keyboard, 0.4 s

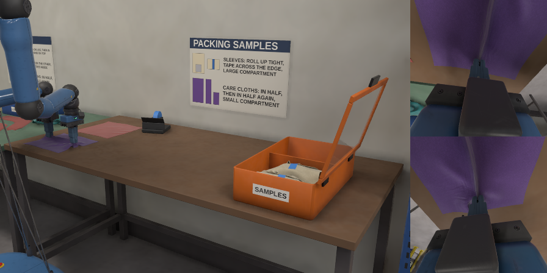R -608 532 1845, 0 100 0, 55 0 83, 2. L -759 534 1949, 0 100 1, -55 1 -84, 2. Base. Camera 560, 0 27 96, 100 0 0

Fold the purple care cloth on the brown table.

R> r36 x2 L> a1 r35 x2
